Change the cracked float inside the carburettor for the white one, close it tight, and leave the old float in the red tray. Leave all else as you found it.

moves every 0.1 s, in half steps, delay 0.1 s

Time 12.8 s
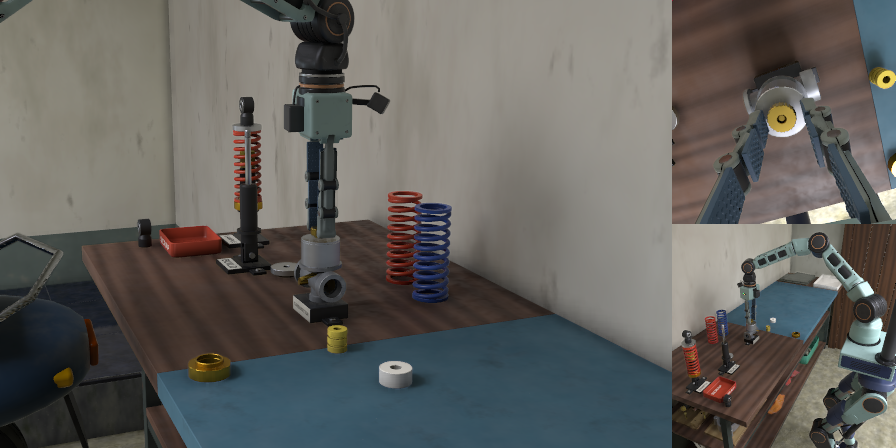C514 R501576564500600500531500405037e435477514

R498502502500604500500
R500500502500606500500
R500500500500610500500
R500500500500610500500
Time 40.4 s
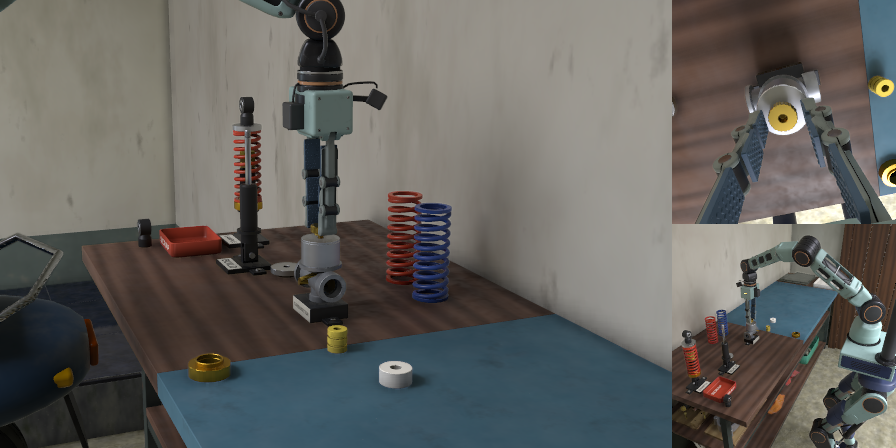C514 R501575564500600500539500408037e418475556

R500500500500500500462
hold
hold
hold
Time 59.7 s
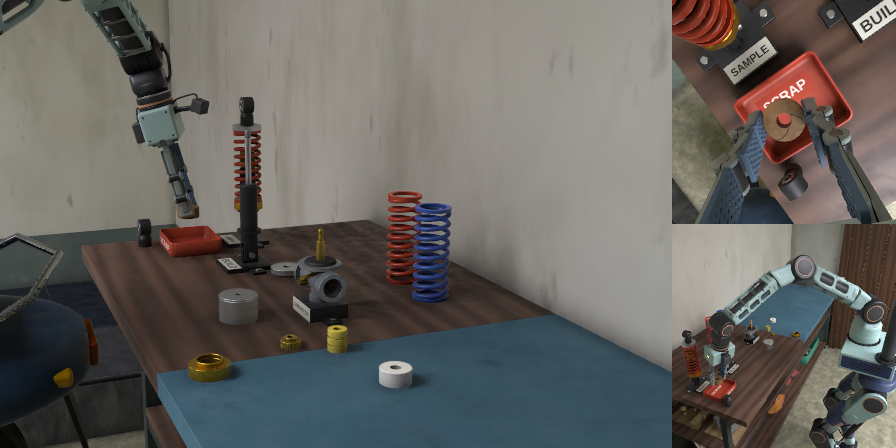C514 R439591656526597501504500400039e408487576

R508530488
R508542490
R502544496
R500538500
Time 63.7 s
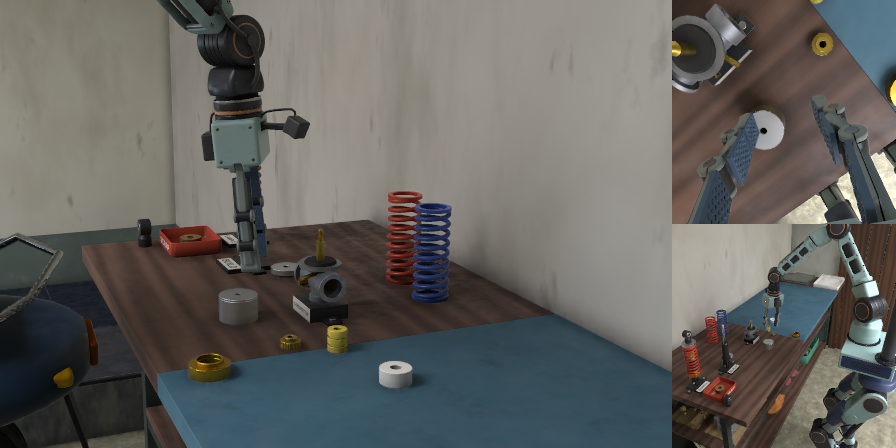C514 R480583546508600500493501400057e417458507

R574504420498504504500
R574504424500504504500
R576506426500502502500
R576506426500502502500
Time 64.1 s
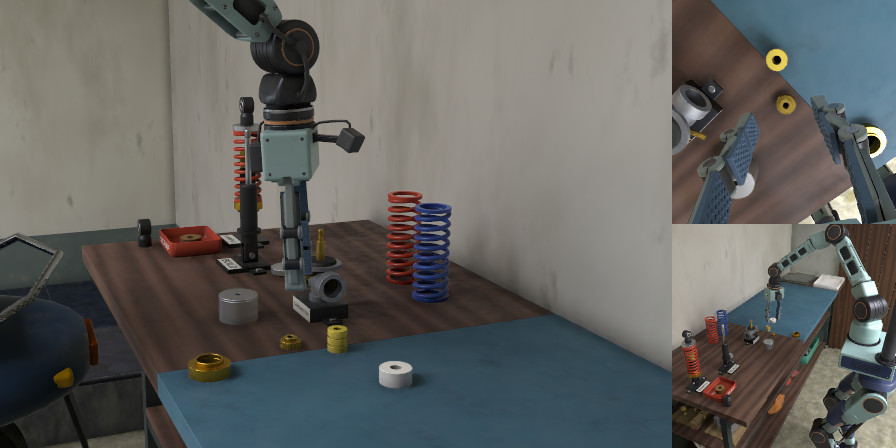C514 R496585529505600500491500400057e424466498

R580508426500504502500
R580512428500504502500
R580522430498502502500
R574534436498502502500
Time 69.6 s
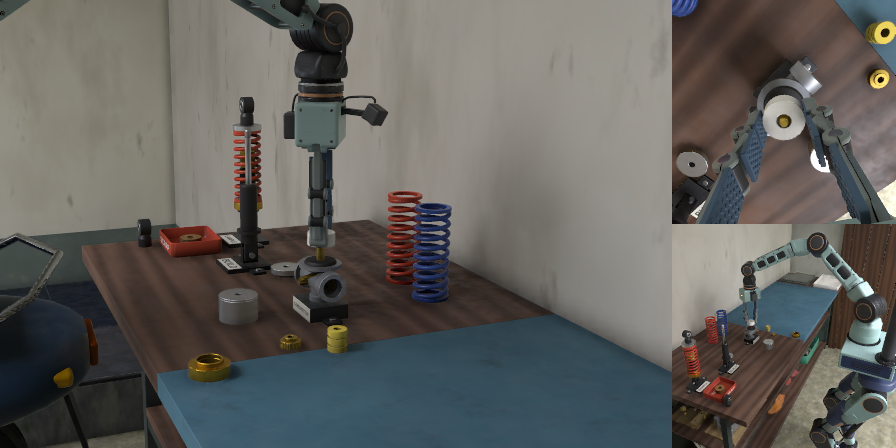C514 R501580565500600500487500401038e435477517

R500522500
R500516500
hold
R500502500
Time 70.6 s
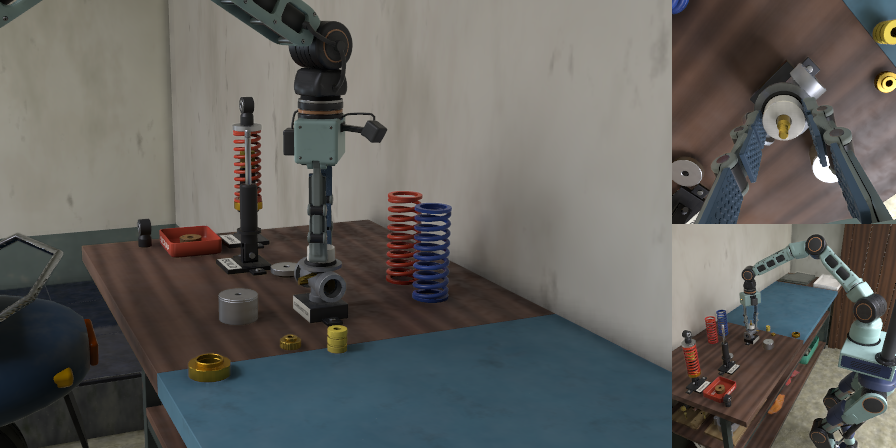C514 R501585565500600500487500401044e436479517

hold
hold
R500486500
R498460500
R480446507
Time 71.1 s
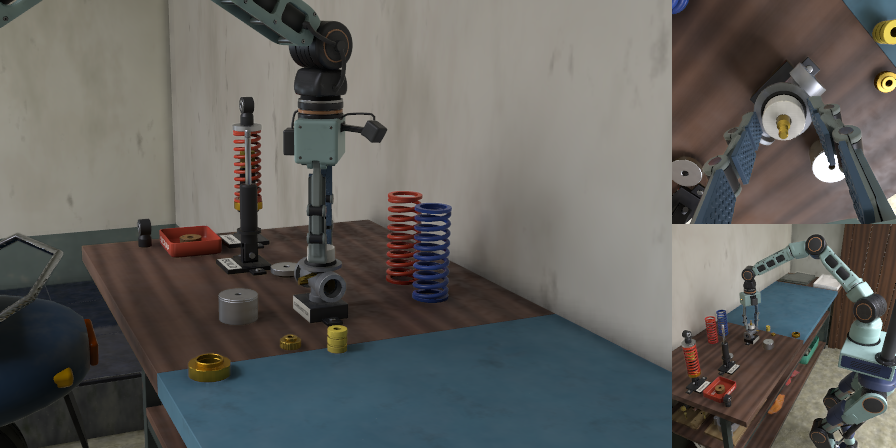C514 R501585565500600500487500401050e436478517

R447452518
R418482516500500500522
R406518501
R411546481
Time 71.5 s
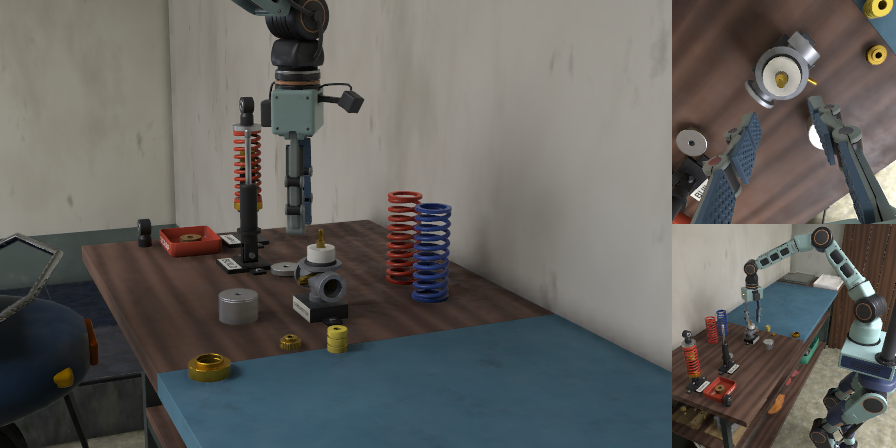C514 R490576568501600500487500401050e429469516

R423560462
R443562458
R463560467
R481544483
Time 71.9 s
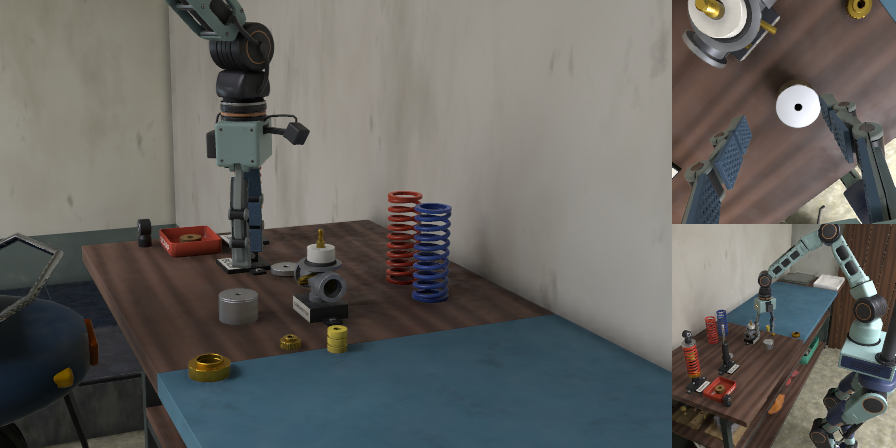C514 R473587561501600500487500401072e423463513

R494520494
hold
R500500500
hold
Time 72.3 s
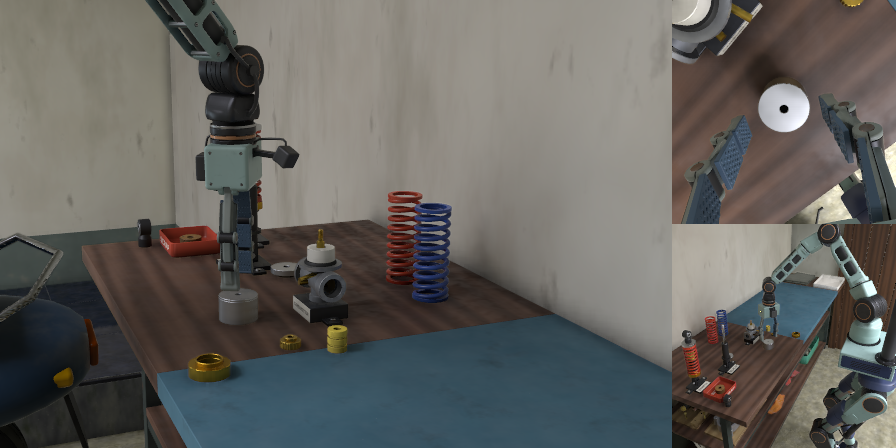C514 R471593559501600500487500401072e424464513

R500508500
R500522500
R502532500
R502532500
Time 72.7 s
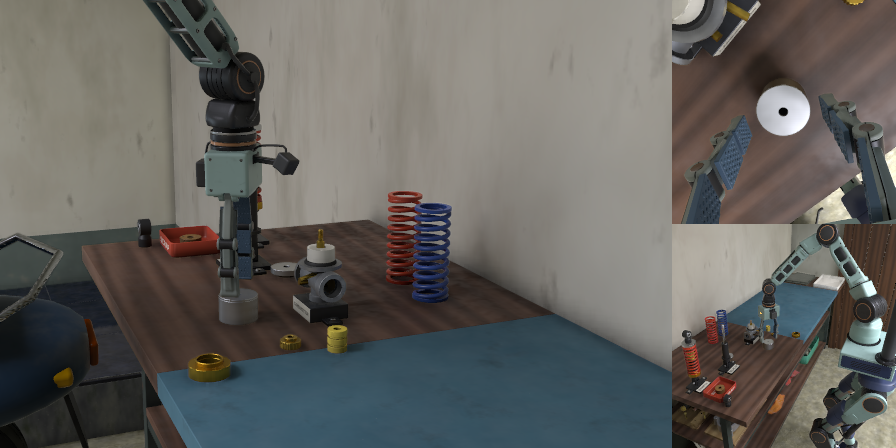C514 R471596559500600500487500401072e425465513

R500526500
R500520500
R500512500
hold
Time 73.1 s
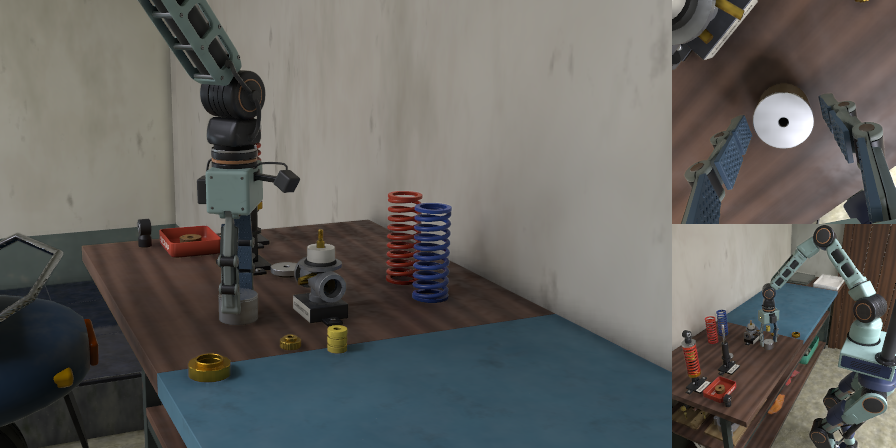C514 R471602559500600500487500401072e428468515

hold
R500500500500500500477
hold
hold
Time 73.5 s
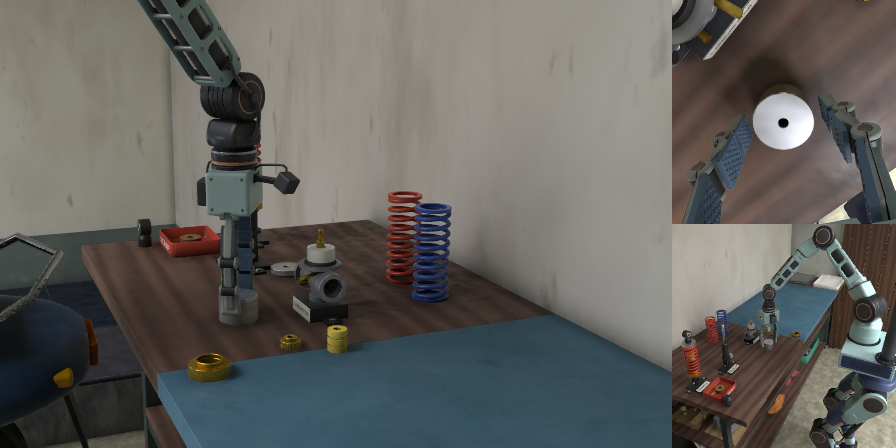C514 R471602559500600500487500401067e428468515

hold
hold
hold
R500500500500500500494
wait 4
R500476500
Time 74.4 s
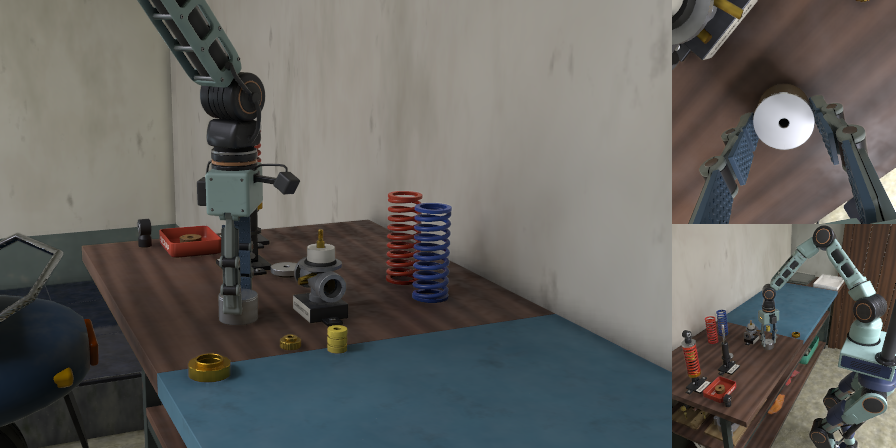C514 R471602559500600500487500401054e428469515

R502448502
R506420502
R514408502
R528404505
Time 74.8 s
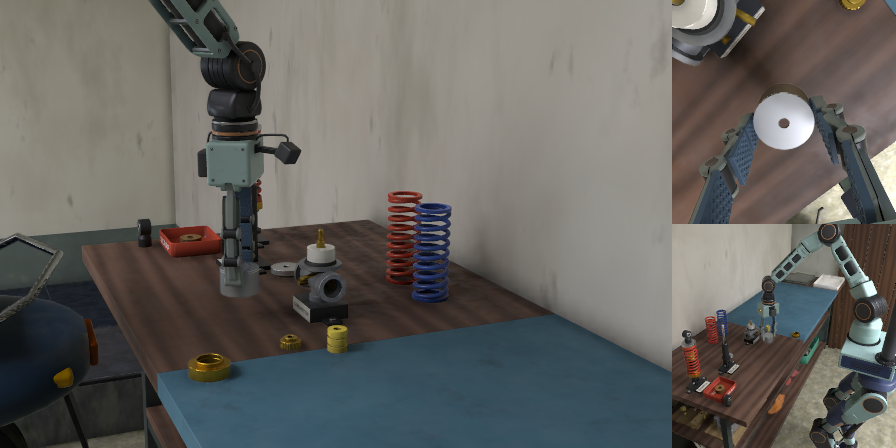C514 R472589559501600500487500401054e424464513

R542410509
R560422514
R575436516
R587450519
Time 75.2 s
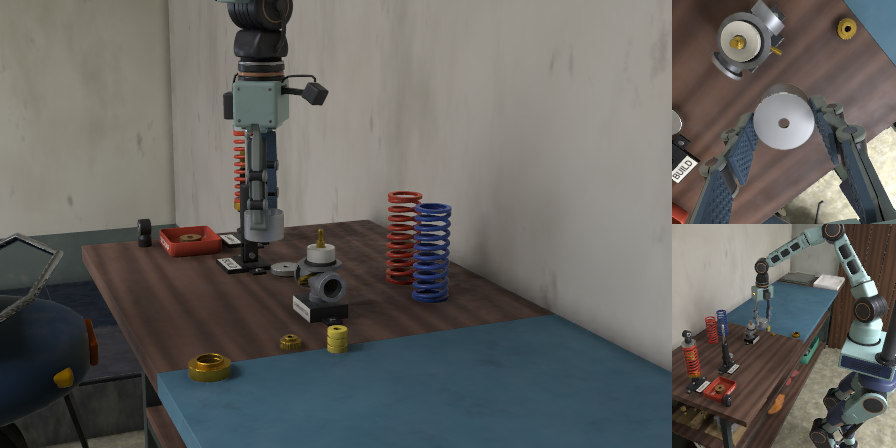C514 R483570561500600500487500401054e421461511

R589468519
R568500514
R542522509
R522518503
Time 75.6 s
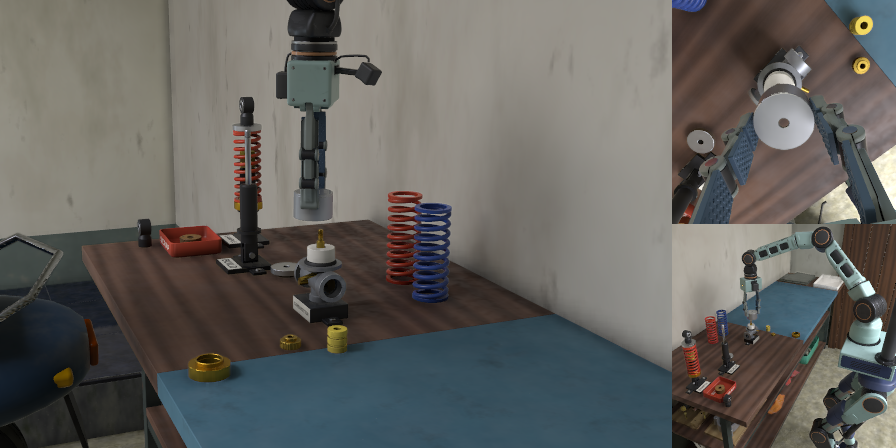C514 R498566564499600500487500401054e430470515

hold
R500500500
hold
R500502500
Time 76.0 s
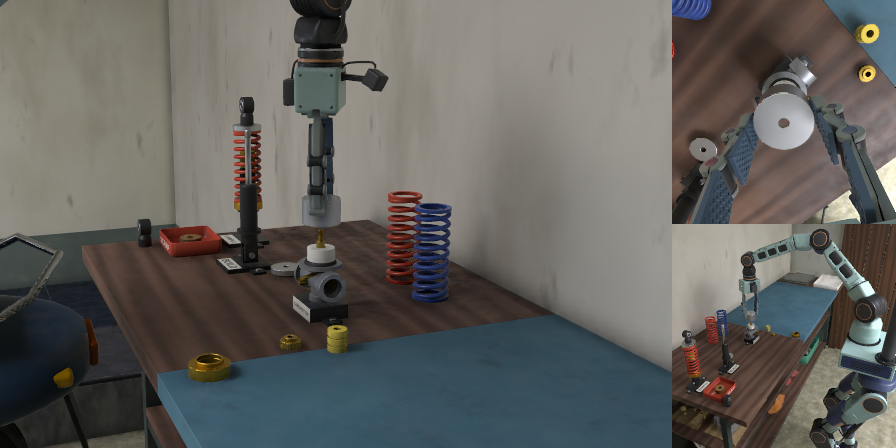C514 R501568565500600500487500401054e432472516

R498512500
R498524500
R500530500
R502530500
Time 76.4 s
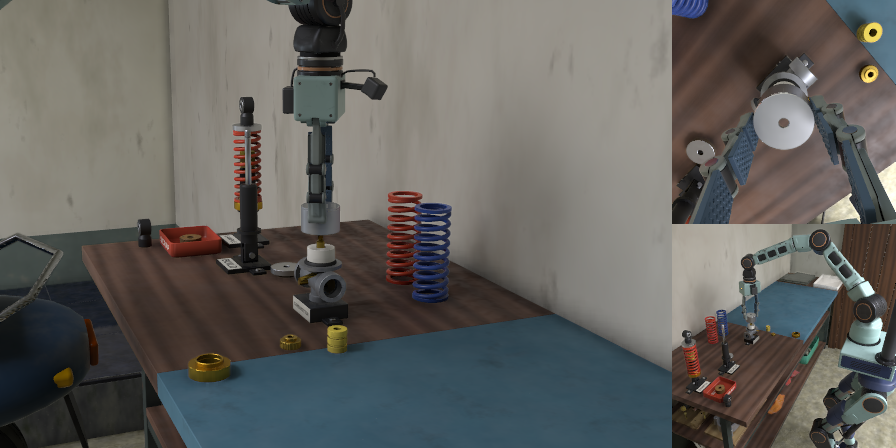C514 R501572565500600500487500401054e432473516

R500528500
R500528500
R500528500
R500528500
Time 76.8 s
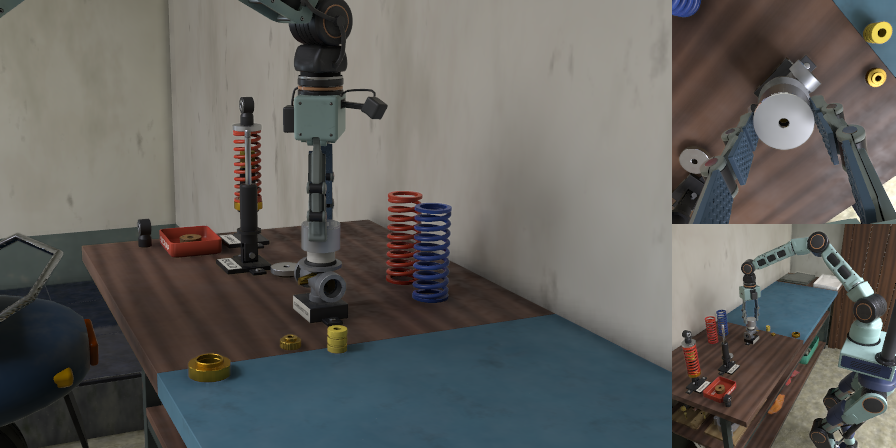C514 R501578565500600500487500401054e434475517

R500524500
R500518500
R500508500
hold
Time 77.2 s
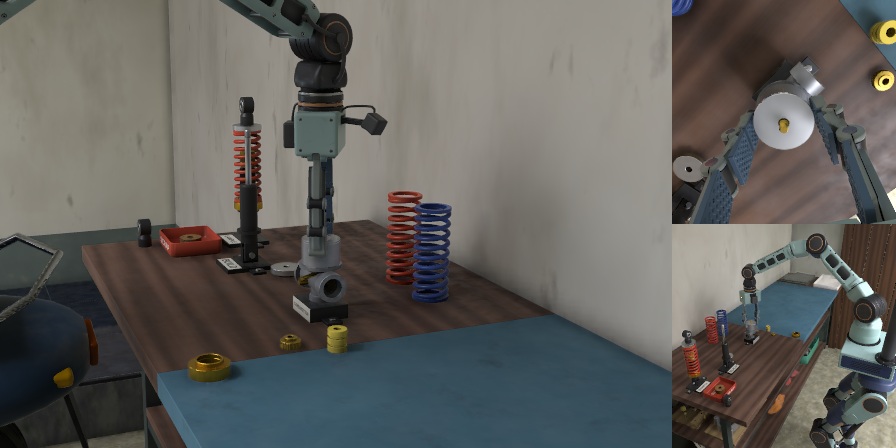C514 R501583565500600500487500401054e436478517

hold
R500502500500500500512
hold
hold
hold
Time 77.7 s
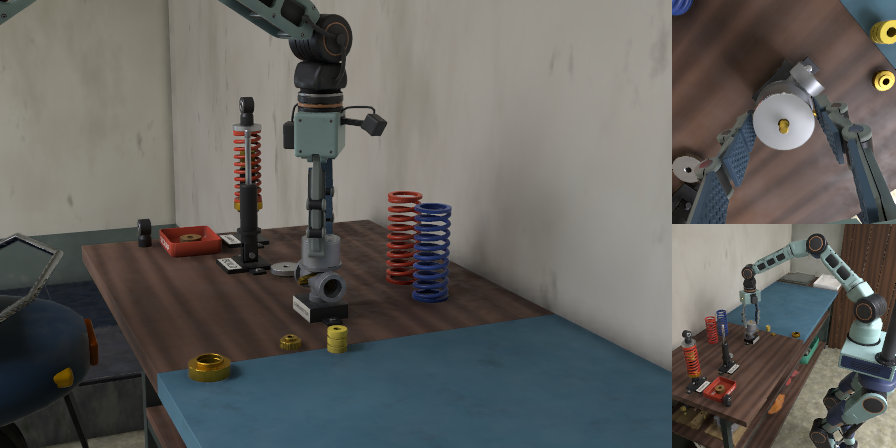C514 R501583565500600500487500401066e436478517

hold
R500498500
R500486500
R500466500
R498450494500504492500
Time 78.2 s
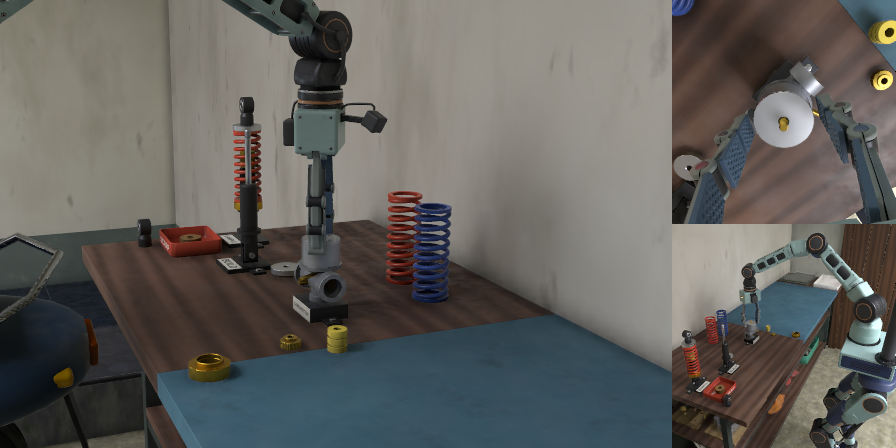C514 R501582565500600500487500401067e435477517

R494442484497510480500
R487452468495512470478
R481472453493512468500
R478494441493512470500
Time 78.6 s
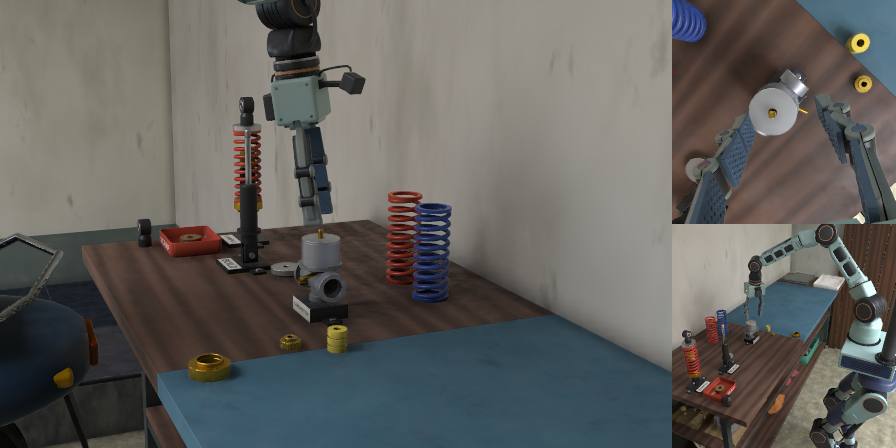C514 R499570560517598497480500402060e425465515

R478508439491512468500
R478518441491512470500
R478526443491512470500
R478534447489512470500
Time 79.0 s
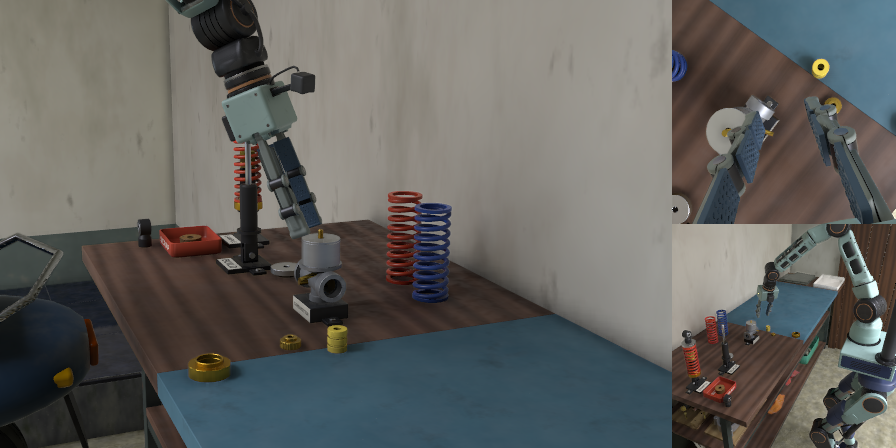C514 R494573546539591488471500404045e410454517

R481540457489512472500e483500549
R485546462489514472500e502512552
R487554464489514472500e522526557
R491556474487512470500e542540557
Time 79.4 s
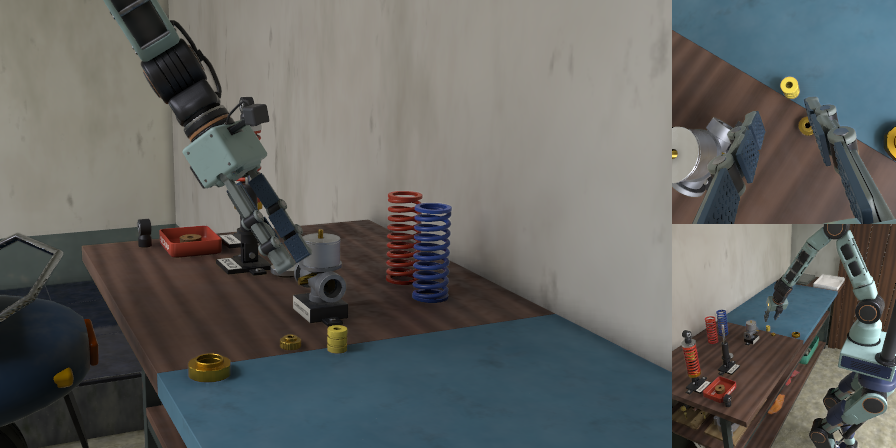C514 R490582536556580477463500407045e406453527

R495560482487512470500
R500562490487512470500
R500556494487512474500
R500542498491508480500
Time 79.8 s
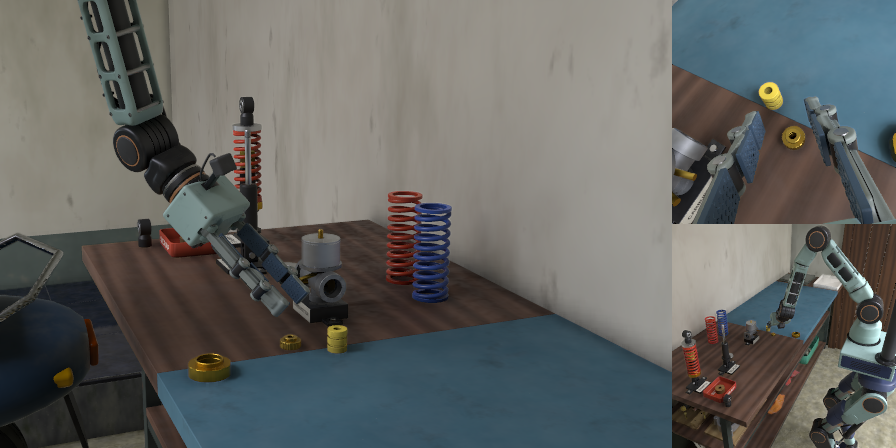C514 R489595533569563465455500411045e417465540

R500522498496504490500
hold
hold
R500516502500500500500
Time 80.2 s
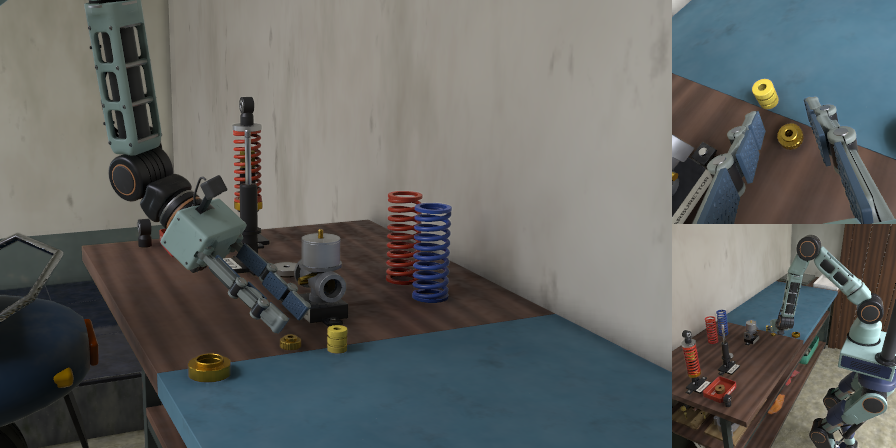C514 R489599533572557461452500412045e423473547

R502530502
R502534502
R500526500
R500520500
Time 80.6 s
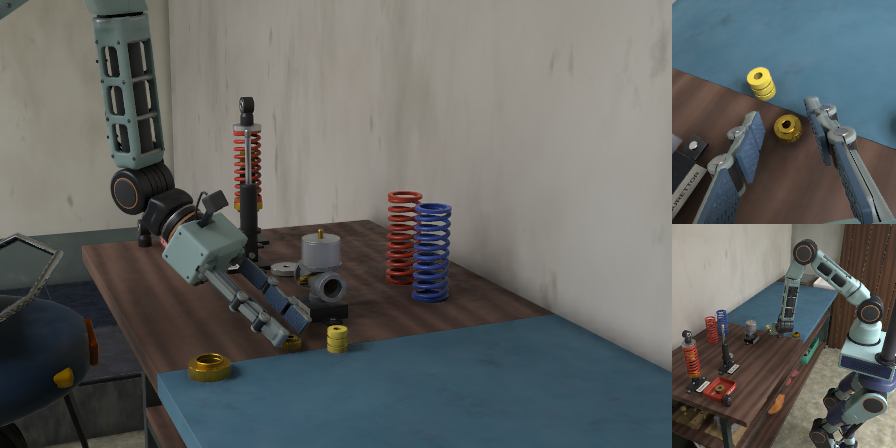C514 R489605533572557461452500412045e426478549

R500516500
hold
hold
R498504500
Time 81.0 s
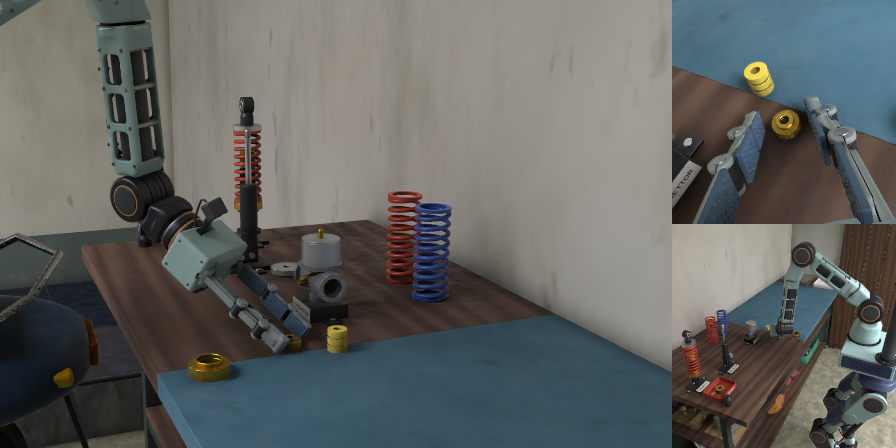C514 R489606533572556460452500412045e427480550

R498500500502500502490
R498498500502500502490
R500498502502500500460
R500500500500500500466
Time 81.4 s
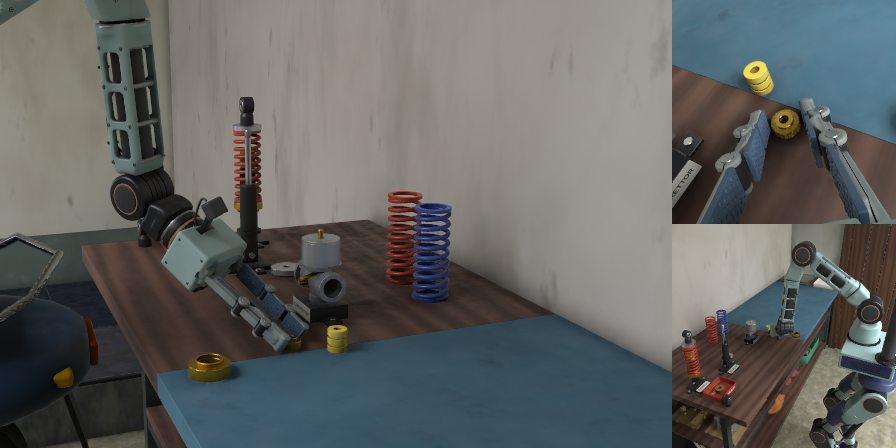C514 R489606533572557461452500412034e427480549

R500500500500500500500
hold
hold
hold
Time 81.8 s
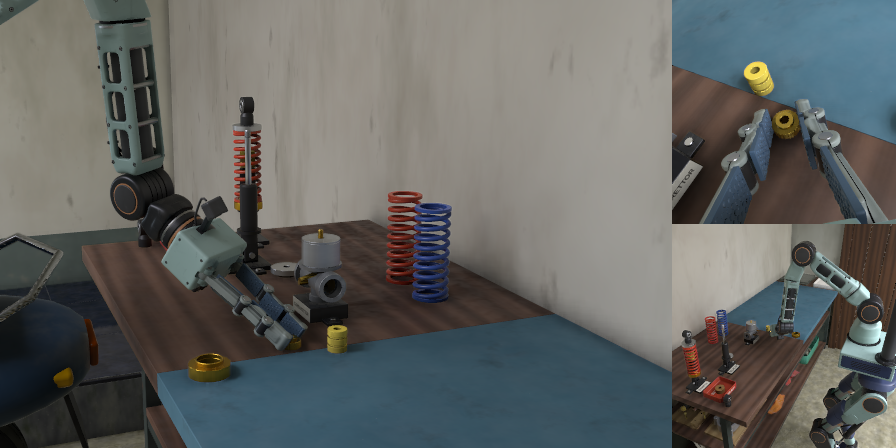C514 R489606533572557461452500412026e427479549

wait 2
R500480500502500502500
R500462500504500506500
R498468498509500518500
R500484500513500528500
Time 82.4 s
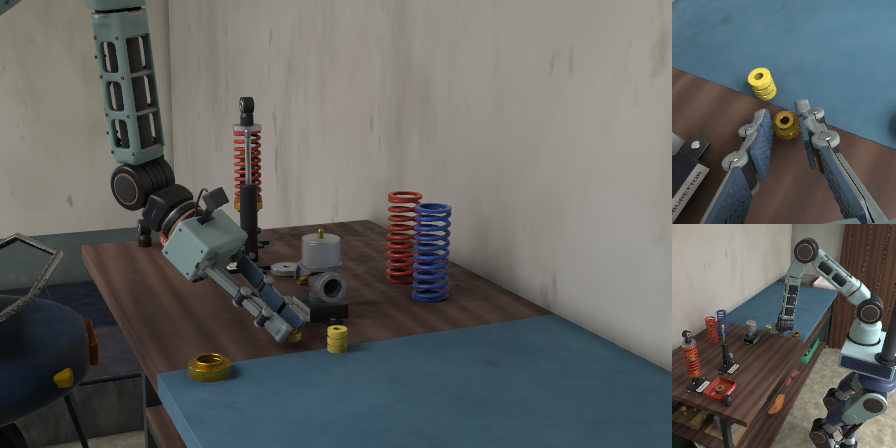C514 R489602533571559462452500412025e424475547

R502490498517500531500
R500490498517500531500
R500490498517500531500
R502490498517500531500
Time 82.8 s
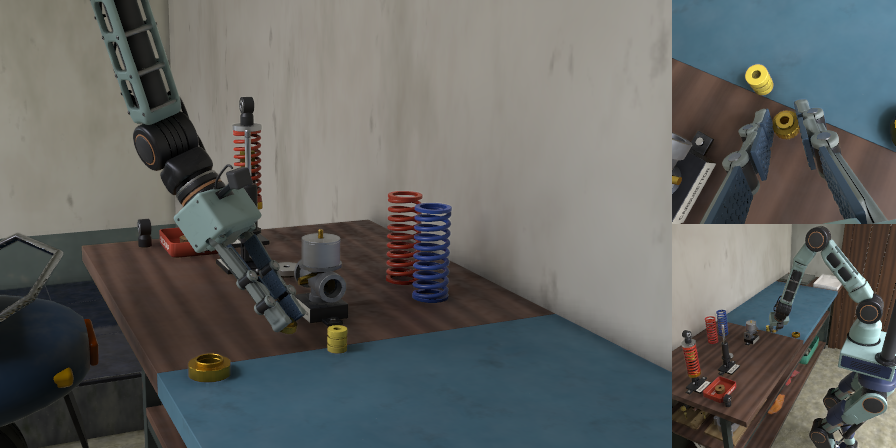C514 R489599532555578470452500412025e419464536

R504490498517500531500
R506492496517500531500
R506496494517498531500
R504498494517498531500
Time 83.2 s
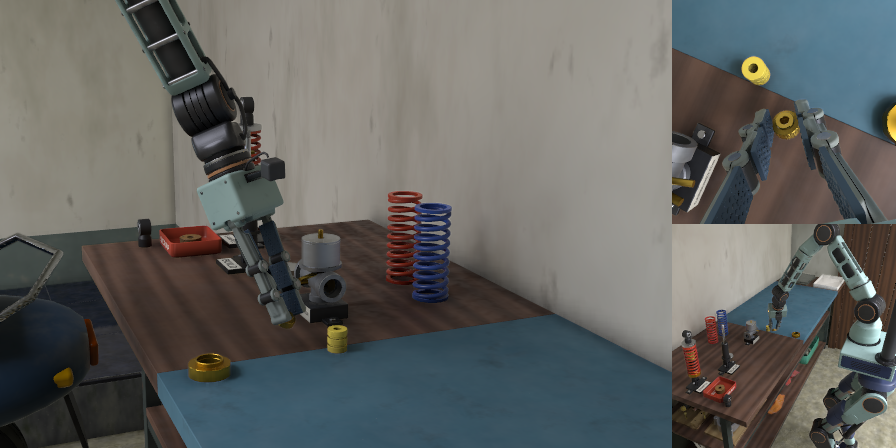C514 R489597532535591480451500413025e420461522

R504498494519500533500
R504500492519500533500
R504502492519498531500
R502506494517498531500
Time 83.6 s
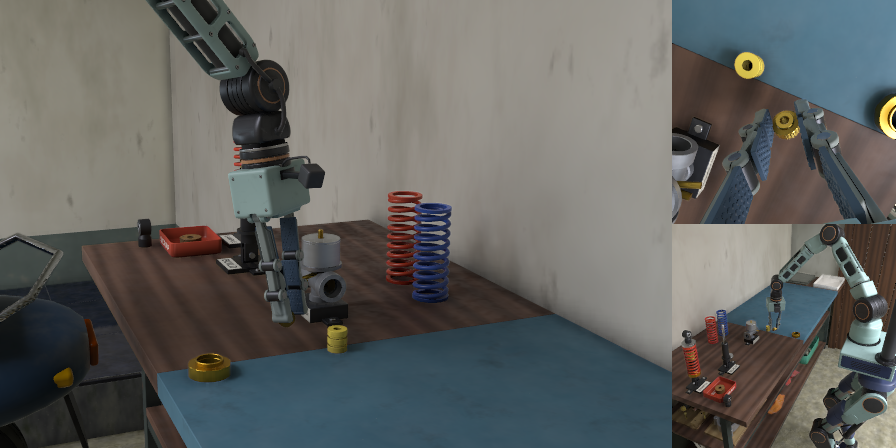C514 R490597531512599493452500413025e427467503

R502508496517500531500
R502510496517500533500
R500510498517500531500
R500512500517500531500
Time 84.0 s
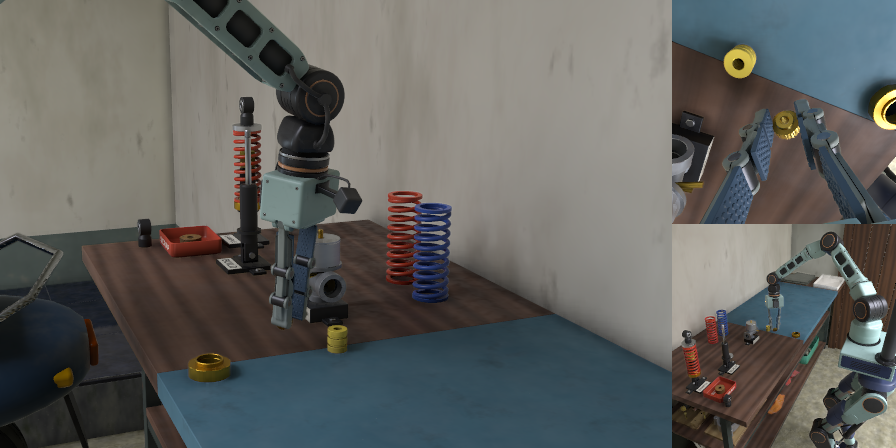C514 R491598530490599505452500412025e435479492

R500512498517500531500
R498512500517500531500
R498510500517500530500
R498512500515500528500
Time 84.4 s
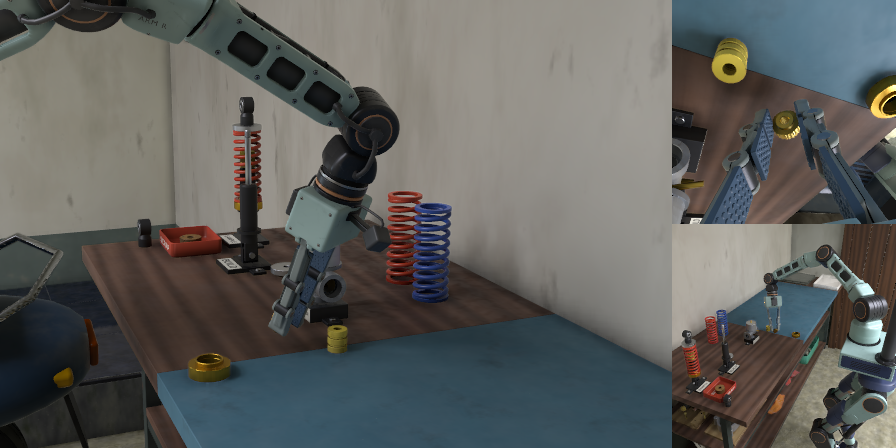C514 R491600529464591520452500412025e443496488

R498520500511500522500
R498528500506500512500
R498524500
R500518500
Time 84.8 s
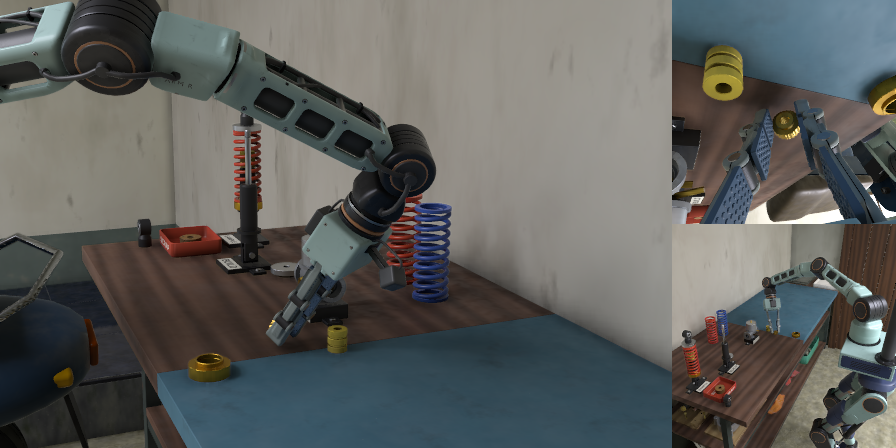C514 R490604530450582528452500412025e448511489

R502510500
hold
hold
R500502500
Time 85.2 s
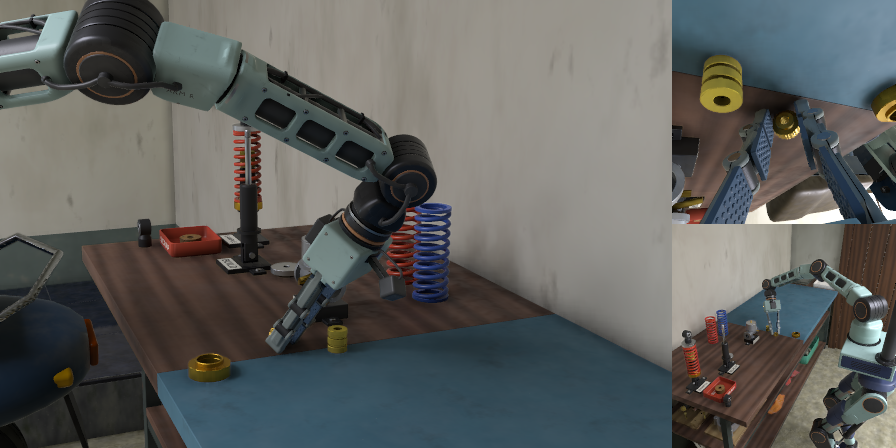C514 R490606529449582528452500412025e449513490

R500500500500500498516
hold
hold
hold
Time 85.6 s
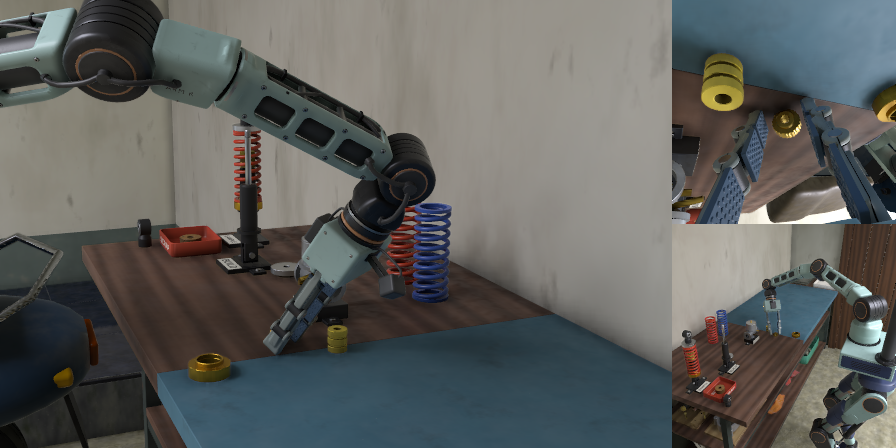C514 R490606530450582528452500412038e448512490

R500500500498500498500
R500498500492500486500
R500494500485500474500
R496492500483500469500
